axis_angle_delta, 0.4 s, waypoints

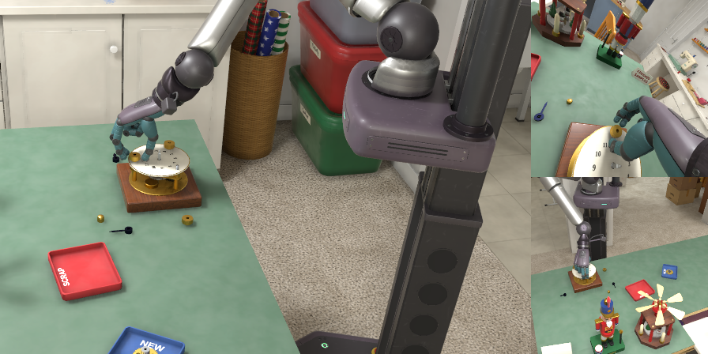R 574 14 98, 0 1 -100, 100 -2 0, 29, tips 15 25 124, 23 69 126, 6 69 125, -10 40 66, -21 39 59. Base. Camera 260 1416 977, 2 -84 -54, -99 -9 11

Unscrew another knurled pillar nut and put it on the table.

position: 0.1 0.1 0.1; rotation: -0.01 0.00 -1.00 58.2; gripper: 2.9; thumb: 0.0 0.0 0.0; index: 0.0 0.1 -0.1; middle: 0.0 -0.1 0.0; ring: 0.0 0.0 0.0; little: 0.0 0.0 0.0
